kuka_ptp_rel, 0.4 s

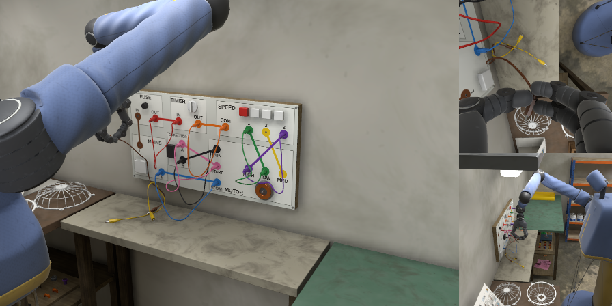R joints 115 10 -102 102 -73 20 10, 691 150 1114, 3 8 -100, -99 12 -2, 0, tips 0 -15 158, 15 2 160, -15 8 160. Torso joints 705. Base. Camera -398 -933 1526, 83 48 -29, 50 -87 -1

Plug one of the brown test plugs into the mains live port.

PTP_REL {A1 9.47, A2 -0.75, A3 -2.60, A4 -1.42, A5 3.27, A6 4.97, A7 31.71}
